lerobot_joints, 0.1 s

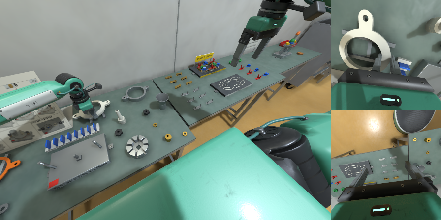R joints 32 115 -6 118 -57 103 -156, 336 -487 337, 0 0 -100, 0 100 0, 110. L joints 91 30 -98 89 -89 82 -23, 636 129 39, 0 0 -100, -99 -15 0, 24. Torso joints 579. Base. Camera 122 -38 525, 56 -30 -77, -48 -88 0
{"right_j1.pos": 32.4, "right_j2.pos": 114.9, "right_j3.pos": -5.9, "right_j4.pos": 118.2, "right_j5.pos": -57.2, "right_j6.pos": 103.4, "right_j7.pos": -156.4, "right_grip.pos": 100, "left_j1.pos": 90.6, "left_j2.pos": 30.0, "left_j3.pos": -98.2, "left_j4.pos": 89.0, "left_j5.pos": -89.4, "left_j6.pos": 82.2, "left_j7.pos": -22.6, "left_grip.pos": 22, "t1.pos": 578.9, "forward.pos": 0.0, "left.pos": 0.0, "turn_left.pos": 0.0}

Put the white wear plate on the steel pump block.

{"right_j1.pos": 32.3, "right_j2.pos": 114.9, "right_j3.pos": -5.8, "right_j4.pos": 118.1, "right_j5.pos": -57.1, "right_j6.pos": 103.4, "right_j7.pos": -156.4, "right_grip.pos": 100, "left_j1.pos": 93.0, "left_j2.pos": 30.5, "left_j3.pos": -97.3, "left_j4.pos": 89.7, "left_j5.pos": -87.6, "left_j6.pos": 84.0, "left_j7.pos": -13.2, "left_grip.pos": 0, "t1.pos": 578.0, "forward.pos": 0.0, "left.pos": 0.1, "turn_left.pos": 0.0}
